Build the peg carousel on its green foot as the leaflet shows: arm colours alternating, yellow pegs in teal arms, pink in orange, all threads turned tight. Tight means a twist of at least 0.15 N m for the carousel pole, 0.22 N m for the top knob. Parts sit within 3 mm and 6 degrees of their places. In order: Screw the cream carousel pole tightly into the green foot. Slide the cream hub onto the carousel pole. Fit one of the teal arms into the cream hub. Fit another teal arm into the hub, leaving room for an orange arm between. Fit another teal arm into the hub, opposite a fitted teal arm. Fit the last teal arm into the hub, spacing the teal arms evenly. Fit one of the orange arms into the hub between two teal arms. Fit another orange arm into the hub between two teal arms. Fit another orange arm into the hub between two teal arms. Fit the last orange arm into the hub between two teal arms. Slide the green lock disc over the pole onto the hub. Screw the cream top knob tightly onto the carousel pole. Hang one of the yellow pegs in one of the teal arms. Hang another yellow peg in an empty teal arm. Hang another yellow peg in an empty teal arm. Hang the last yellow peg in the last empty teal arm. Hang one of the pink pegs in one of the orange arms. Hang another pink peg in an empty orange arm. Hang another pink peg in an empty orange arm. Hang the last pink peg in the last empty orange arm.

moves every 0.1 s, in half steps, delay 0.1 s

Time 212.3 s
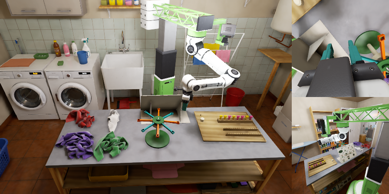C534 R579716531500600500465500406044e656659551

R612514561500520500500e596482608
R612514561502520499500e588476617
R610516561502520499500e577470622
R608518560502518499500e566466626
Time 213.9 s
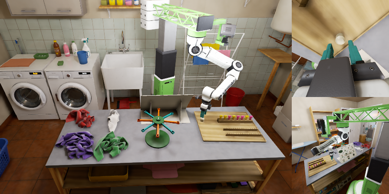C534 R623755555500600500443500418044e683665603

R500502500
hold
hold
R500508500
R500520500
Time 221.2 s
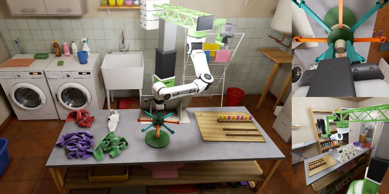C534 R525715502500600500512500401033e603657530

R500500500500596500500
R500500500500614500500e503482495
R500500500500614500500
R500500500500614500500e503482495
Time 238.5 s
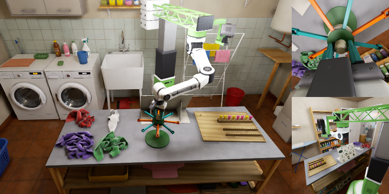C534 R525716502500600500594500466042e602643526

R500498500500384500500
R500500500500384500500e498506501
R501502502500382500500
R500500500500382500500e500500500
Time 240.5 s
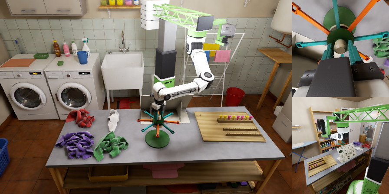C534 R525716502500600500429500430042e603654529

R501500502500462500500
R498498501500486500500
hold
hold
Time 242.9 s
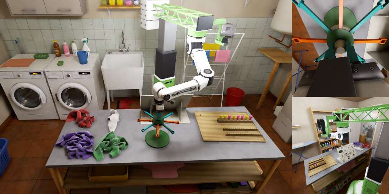C534 R525716502500600500487500599033e603648527

R500500500500614500500e499490498
R500500500500614500500
R500500500500616500500e499490498
R500500500500616500500
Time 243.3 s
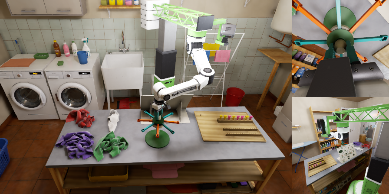C534 R525716502500600500566500575033e603645527

R500500500500614500500
R500500500500614500500e495492497
R500500500500616500500
R500500500500616500500
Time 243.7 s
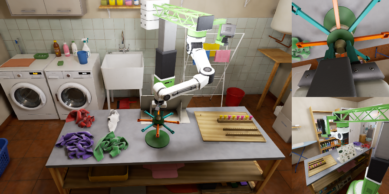C534 R525716502500600500600500499033e602644526

R500500500500610500510e497492499
R500500500500586500509
R500500500500558500500
R500500500500530500500
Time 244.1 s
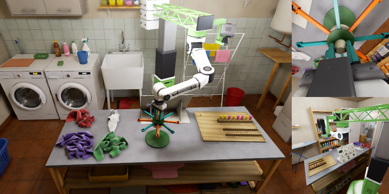C534 R525717502500600500571500429033e602643526

hold
hold
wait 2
R501498502500452500500
R501498502500404500500e500504500
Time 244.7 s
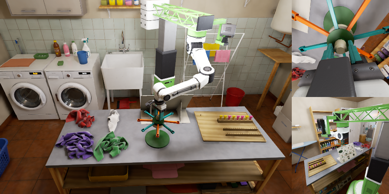C534 R525717502500600500561500421042e602643526

R500500500500386500500
R498500501500384500500e496502499
R500500500500384500500
R500498500500384500500e500502500
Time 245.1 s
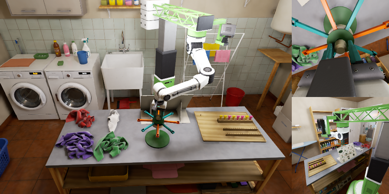C534 R525717502500600500599500486042e602644526

R500500500500384500500
R500500500500384500500
R501500502500384500500e498506501
R500498500500384500500
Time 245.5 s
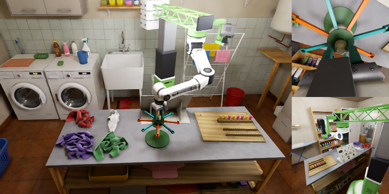C534 R525717502500600500575500567042e603646527

R500498500500384500500
R500500500502384499500e498506501
R501500502502384499500
R500498500499384498500
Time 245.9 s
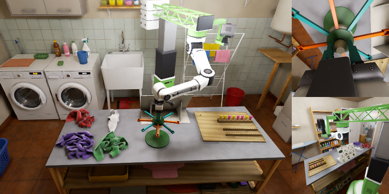C534 R525717502500600500508500600042e603647527

R500500500499384498500e499508503
R498500501500384500500
R499500503500384500500e501510502
R501500502500384500500
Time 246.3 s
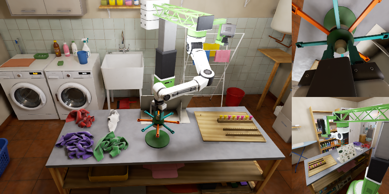C534 R525716502500600500429500571042e603649527

R500498500500384500500e501510502
R500500500500384500500
R500500500500384500500e499510503
R500500500500384500500
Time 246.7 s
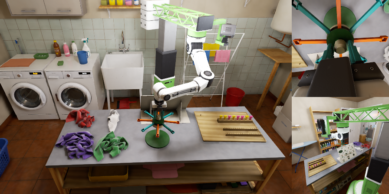C534 R525716502500600500400500492042e603652528

R500498500500384500500
R500500500500384500500e499516504
R500500500499384498500
R500498500500390500486e499510503
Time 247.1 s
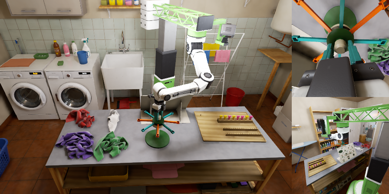C534 R525717502500600500451500413042e603655529

R501500502500424500500
R501500502500462500500
R500500500500486500500
hold
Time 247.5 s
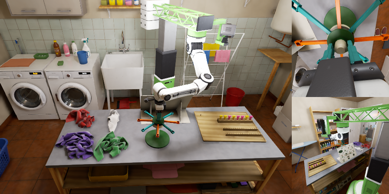C534 R525717502500600500506500400035e603657529

hold
hold
R500498500500500500493
R500498500500500500504
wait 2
R500498500500548500500
R500500500500594500500e501484496
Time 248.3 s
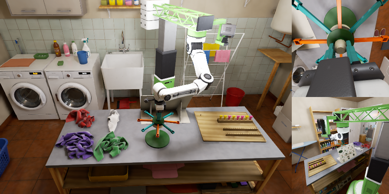C534 R525717502500600501504501400033e603657529

R500500500498612501500
R500500500498614501500
R500500500500614500500e501484496
R500500500500614500500
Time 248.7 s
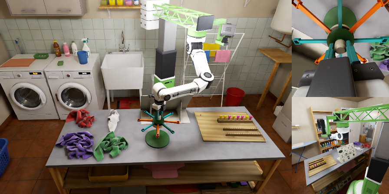C534 R525717502500600500429500430033e603654529

R500500500500614500500e501484496
R500500500500614500500
R500500500500614500500
R500500500500614500500e501486497
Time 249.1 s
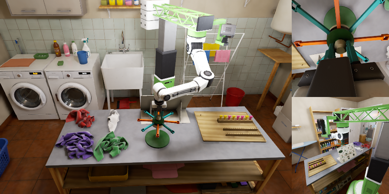C534 R525717502500600500400500507033e603651528

R498500501500614500500
R498500501501614502500e501486497
R500500500501614502500
R500500500500614500500
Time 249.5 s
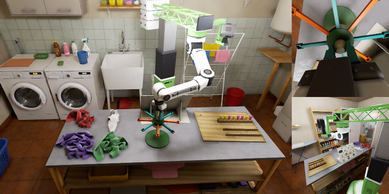C534 R525717502500600500440500580033e603648527

R498500501500614500500e499490498
R498500501501614502500
R498500501500614500500
R498500501500610500500e499490498
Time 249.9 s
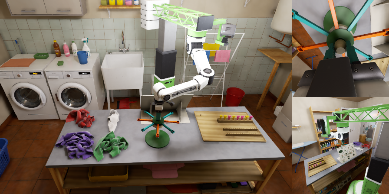C534 R525717502500600500520500598033e603647527

R500500500500592500500
R500500500500574500500
R500500500500566500500
R498498501500564500500e497492499
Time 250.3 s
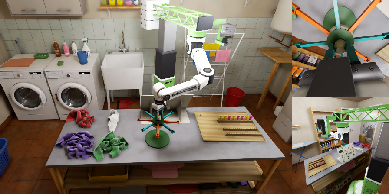C534 R525717502500600500575500566033e603645527

R500498500500562500500
R500500500500562500500
R500500500500564500500
R500500500500564500500e497496499
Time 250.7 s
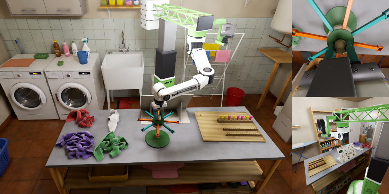C534 R525717502500600500596500526033e602644526

R500500500500564500500
R498498501500564500500
R499498503500564500500e497496499
R501498502500560500500
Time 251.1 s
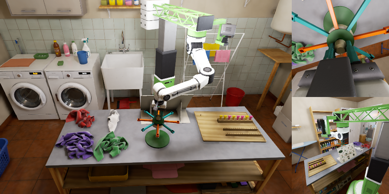C534 R525717502500600500598500480034e602644526

R500500500500538500500
R500500500502516499500
hold
hold
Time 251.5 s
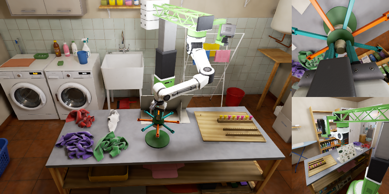C534 R525717502500600500591500458033e602644526

R500500500500500500490
hold
hold
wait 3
R500500500500522500500
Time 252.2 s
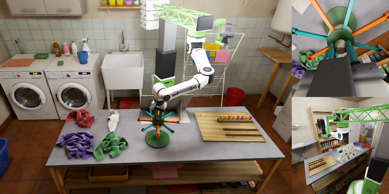C534 R525717502500600500591500458033e602644526

R500500500500544500500e497494499
R499500503500554500500
R501498502500550500500
R500498500500532500500
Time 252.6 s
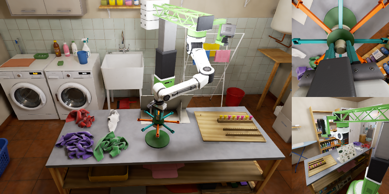C534 R525717502500600500578500438033e602643526

hold
hold
R500498500500504500513
hold
hold
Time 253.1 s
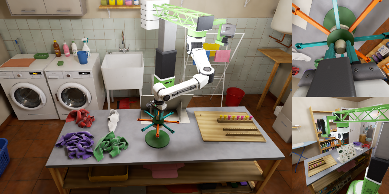C534 R525717502500600500570500428033e602643526

hold
hold
hold
R500498500
R500480500
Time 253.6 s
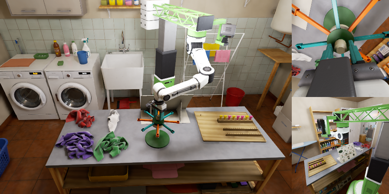C534 R525717502500600500569500427046e602643526

R501462502500500500480
R503456503e510470497
R512462505500496500500
R536476514500486500500
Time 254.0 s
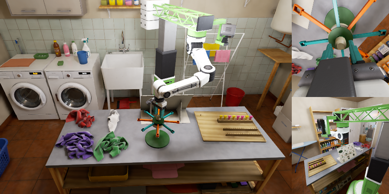C534 R525710502500600500569500427046e603639526

R564492523500472500500
R583504530500442500500e588502514
R591512536500412500500e595506520
R591516536500398500500e592510525
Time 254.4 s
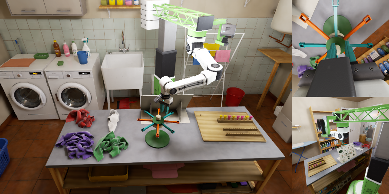C534 R537708506500600500584500446026e616638527

R591518534502394499500e590512530
R586518533502392499500e587516535
R586518533502390499500e580520539
R586518533500390500500e582516545
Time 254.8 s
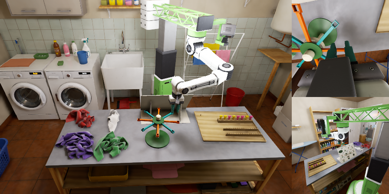C534 R557712514500600500598500521026e636640534

R586518531500392500500
R586518533502392499500
R586516531502392499500
R584518532502392499500e570526568
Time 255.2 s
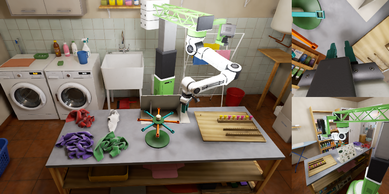C534 R576716521499600500552500585026e654645545

R586518533501392497500e568522573
R586518533499392498500e564526580
R586518533500392500500e560528588
R584518532502392499500
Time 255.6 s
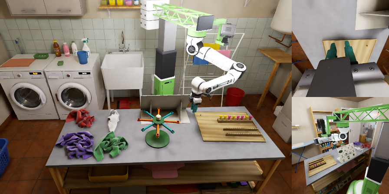C534 R594719528500600500474500597026e669651561

R586520531502392499500
R584522532500392500500
R586522531499392498500e531534603
R584522532501392497500e524530601
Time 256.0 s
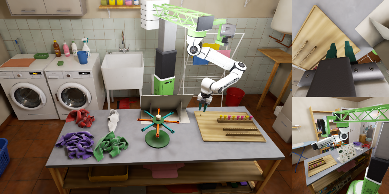C534 R613724535499600500412500547026e680659583

R584524532500392500500e514532603
R584528532500392500500e506538603
R584528532500392500500e496540600
R584528532500392500500e486540595
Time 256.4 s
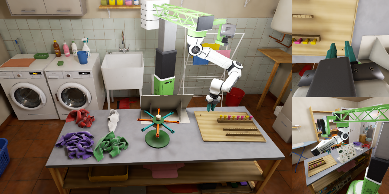C534 R631729541500600500405500468026e683666606

R584530532502392499500e480538588
R584534532502394499500e474540582
R586536533499398498500e471538574
R586538531499422498500
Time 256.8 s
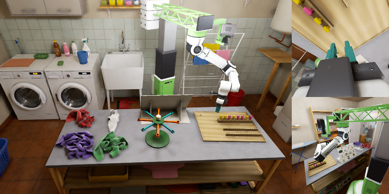C534 R649736548499600500457500410026e679675625

R576540528500450500500
R550538519500474500500
R526530510
R509516503
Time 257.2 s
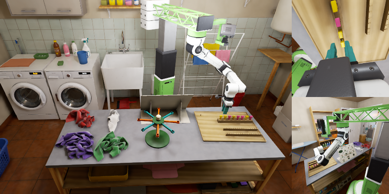C534 R665745554499600500499500400026e674680636

hold
R500500500
hold
B500499500
B499493500
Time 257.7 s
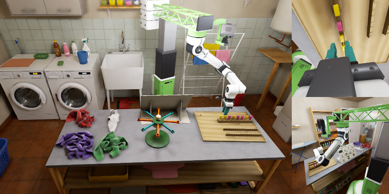C534 R666747555500600500499500400026e674681637

B497484500
B497481500
B498488500
hold
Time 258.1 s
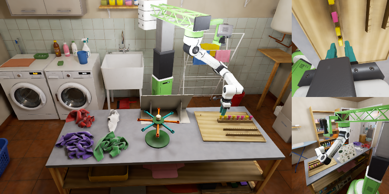C534 R660747552500600500499500400026e668681635

hold
hold
hold
hold
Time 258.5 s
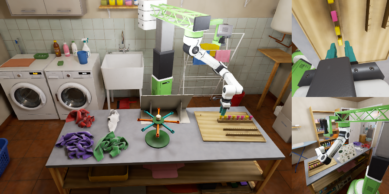C534 R660747553500600500499500400026e667681635

R500502500
R500516500
R501532502
R501532502500498500500
R498522501500498500474
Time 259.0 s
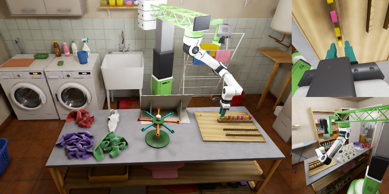C534 R660751553500600500499500400026e666682635

R500512500
R500506500
hold
hold
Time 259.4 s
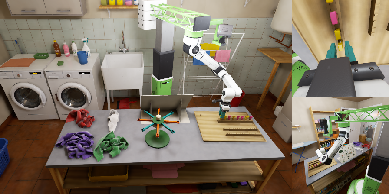C534 R660754553500600500500500400023e665684635

hold
hold
hold
hold
R500480500
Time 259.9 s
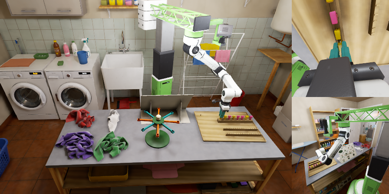C534 R660754553500600500500500400011e665684635

R500462500
R500450500
R498448501e516476499
R491450499500504500500
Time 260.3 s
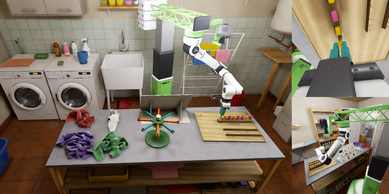C534 R660746553500600500500500400011e667682635

R477456495500510500500
R450458487500534500500
R429458481500560500500
R415462477500584500500e530466442
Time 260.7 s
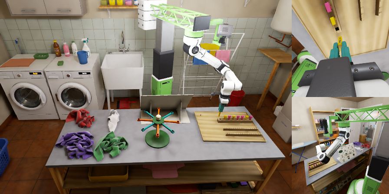C534 R652736551500600500482500402011e670677633

R413466478502598499500e532460431
R411468478500604500500e525460422
R411468478501604502500e519462416
R410468476501604502500e514462407
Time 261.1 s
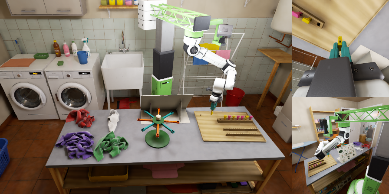C534 R633729546500600500421500439011e676669619

R412470476500604500500e505464399
R413470478500606500500e498462396
R411470478500606500500e488464392
R410470476500604500500e480466391
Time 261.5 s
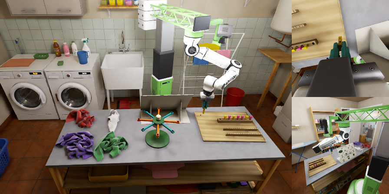C534 R614722541501600500401501514011e678661597

R410470476501604502500e469464390
R413470478501604502500
R413470478500604500500
R411470478500606500500
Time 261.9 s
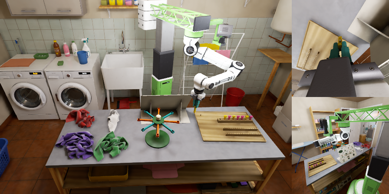C534 R595716536500600500440500580011e671653573

R410470476500606500500e437462403
R412470476501604502500e434462412
R413470478501604502500e428466420
R411472478500604500500e421470425
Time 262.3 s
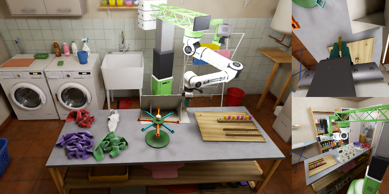C534 R576709531500600501514499599011e658646552

R409472477498600501500e419470432
R413478478499576503500
R424486480501550502500
R447500486500524500500
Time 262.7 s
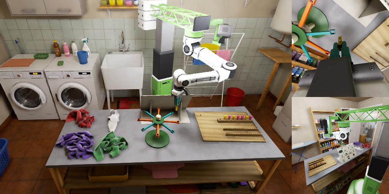C534 R557704526500600500571500571011e641640537

R470510493500508500500
hold
R498502501
hold
